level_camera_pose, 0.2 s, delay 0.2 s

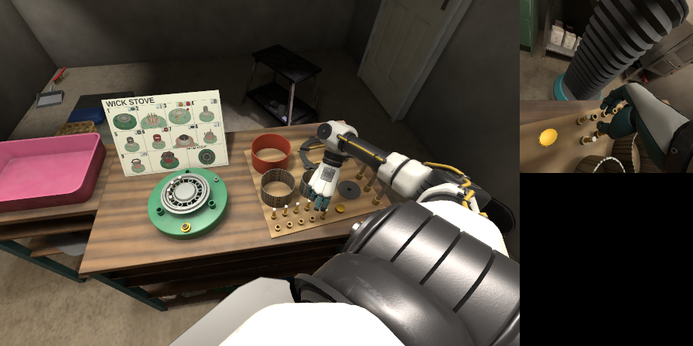R 199 671 405, -3 100 -5, -44 -6 -89, 23, tips 15 28 125, 24 65 126, 7 65 126, -10 40 66, -21 39 59. Base. Head -39 52. Camera 775, 0 79 62, 100 0 0
R550668351497600495456494411023t500500500i500500500m500500500r500500500l500500500 B500500500 E500500

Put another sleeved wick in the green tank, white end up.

R556675351497600495457494410023t500499500
